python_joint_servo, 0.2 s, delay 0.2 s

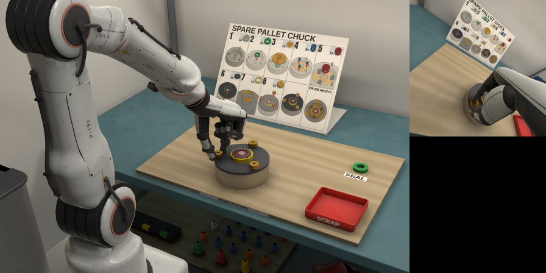R joints -5 -9 138 -41 22 42, 522 20 91, 0 -1 -100, 98 -21 0, 9, tips 22 46 176, 22 87 178, 9 64 90, -14 61 79, -31 59 72. Torso joints 481. Base. Camera -450 -595 776, 72 49 -49, 53 -85 -6
arm.servo_j([-0.091, -0.159, 2.402, -0.716, 0.384, 0.730])
arm.gripper.move(0.009)
arm.move_thumb(0.022, 0.046, 0.176)
arm.move_index(0.022, 0.087, 0.178)
arm.move_middle(0.009, 0.064, 0.090)
arm.move_ring(-0.014, 0.061, 0.079)
arm.move_little(-0.031, 0.059, 0.072)
torso.move(0.481)
base.move(0.000, 0.000, 0.000)

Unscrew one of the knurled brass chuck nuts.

arm.servo_j([-0.081, -0.162, 2.402, -0.696, 0.386, 0.730])
arm.gripper.move(0.014)
arm.move_thumb(0.022, 0.041, 0.176)
arm.move_index(0.021, 0.091, 0.178)
arm.move_middle(0.009, 0.064, 0.089)
arm.move_little(-0.032, 0.059, 0.072)
